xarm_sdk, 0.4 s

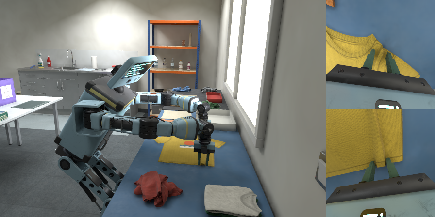R 681 -199 15, 0 0 -100, 100 -2 0, 33. L 677 193 14, 0 0 -100, 100 0 0, 32. Base. Camera 631 -1428 662, -14 95 -27, 99 15 2
right.set_servo_cartesian([680.9, -199.1, 14.9, 179.9, -0.1, 88.9])
right.set_gripper_position(251)
left.set_servo_cartesian([676.9, 193.4, 14.3, 179.9, 0.2, 89.8])
left.set_gripper_position(248)
base.move(0.0, 0.0, 0.0)

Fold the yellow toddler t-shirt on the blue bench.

right.set_servo_cartesian([680.8, -199.9, 12.9, 179.9, -0.1, 88.9])
right.set_gripper_position(213)
left.set_servo_cartesian([676.9, 193.3, 11.3, 179.7, -0.3, 89.8])
left.set_gripper_position(210)
base.move(-0.2, 0.0, 0.0)
